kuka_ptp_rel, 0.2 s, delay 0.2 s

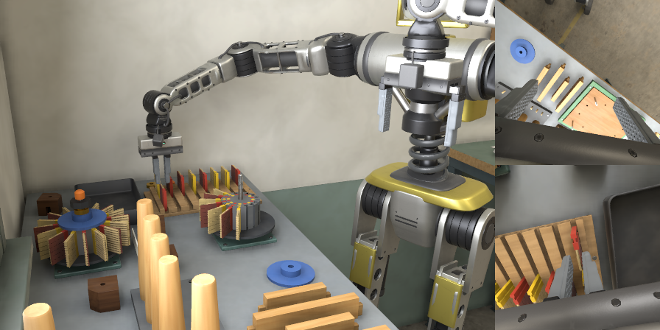R joints 70 76 -88 73 -89 72 -70, 407 -541 94, 0 0 -100, 92 -40 -1, 15. L joints 118 46 -95 113 -66 96 -112, 369 164 360, 0 0 -100, 0 100 0, 110. Torso joints 490. Base. Camera 1144 577 585, -65 -69 -32, -73 69 0

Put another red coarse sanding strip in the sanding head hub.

R: PTP_REL {A1 -0.01, A2 0.03, A3 0.00, A4 -0.08, A5 0.05, A6 -0.02, A7 -0.12}
